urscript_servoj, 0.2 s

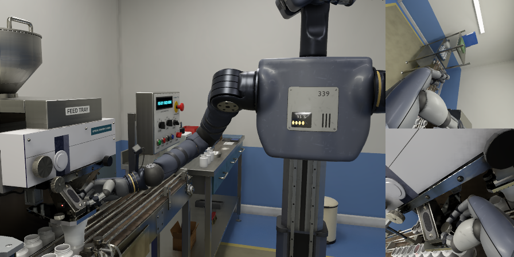R joints -59 20 38 120 132 26 -1, 261 -592 1066, 95 -14 -27, -15 -99 -2, 9, tips 15 29 124, 15 62 125, 6 43 71, -10 40 64, -21 39 57. L joints 108 29 -45 134 -117 87 2, 358 -31 1601, 29 -95 13, -88 -21 42, 96, tips 15 12 123, 21 -106 124, 4 -106 125, -13 -107 122, -28 -104 102. Torso joints 871. Camera 1020 -69 1380, -96 -27 -12, -27 96 0
servoj([-1.0356, 0.3414, 0.6560, 2.0924, 2.3071, 0.4451, -0.0206]) # right
rq_move(232) # right
set_thumb([0.015, 0.029, 0.124]) # right
set_index([0.015, 0.062, 0.125]) # right
set_middle([0.006, 0.043, 0.071]) # right
set_ring([-0.010, 0.040, 0.064]) # right
set_little([-0.021, 0.039, 0.057]) # right
servoj([1.8840, 0.4989, -0.7825, 2.3391, -2.0467, 1.5239, 0.0333]) # left
rq_move(0) # left
set_thumb([0.015, 0.012, 0.123]) # left
set_index([0.021, -0.106, 0.124]) # left
set_middle([0.004, -0.106, 0.125]) # left
set_ring([-0.013, -0.107, 0.122]) # left
set_little([-0.028, -0.104, 0.102]) # left
set_torso([0.871])

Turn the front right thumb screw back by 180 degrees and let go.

servoj([-0.9335, 0.3224, 0.5643, 2.1612, 2.3725, 0.7619, -0.1512]) # right
rq_move(255) # right
set_thumb([0.017, 0.048, 0.117]) # right
set_index([0.018, 0.044, 0.118]) # right
set_middle([0.006, 0.043, 0.068]) # right
set_ring([-0.010, 0.040, 0.061]) # right
set_little([-0.020, 0.040, 0.054]) # right
servoj([1.8828, 0.4987, -0.7840, 2.3361, -2.0481, 1.5222, 0.0307]) # left
